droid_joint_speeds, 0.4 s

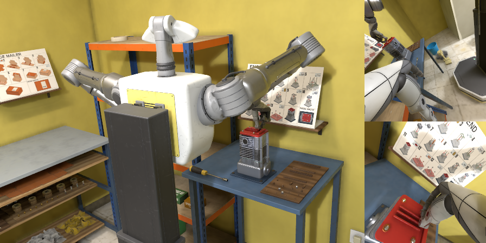R joints 103 41 -116 120 51 -67 120, 615 -72 240, -4 -10 -99, 99 -12 -3, 0, tips 18 41 123, 19 59 124, 7 48 69, -11 46 61. L joints 17 102 -67 141 81 -16 -36, 311 359 117, 0 1 -100, -30 95 0, 74, tips 9 10 133, 16 -112 134, 6 -47 81, -11 -43 72. Torso joints 874. Base. Camera -826 -789 817, 73 61 -31, 62 -78 -8

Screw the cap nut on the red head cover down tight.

[0.02, -0.28, 0.14, -0.21, 0.60, -0.57, 0.72, 1.00, 0.000, 0.000, 0.000, 0.000, 0.000, 0.000, 0.000, 0.001, -0.003, 0.000, 0.001, -0.003, 0.00, 0.00, 0.00, 0.00, -0.01, 0.00, 0.01, 0.29, 0.000, 0.000, 0.000, 0.000, 0.000, 0.000, 0.000, 0.000, 0.000, 0.000, 0.000, 0.000, 0.000, 0.000, 0.000, 0.000]
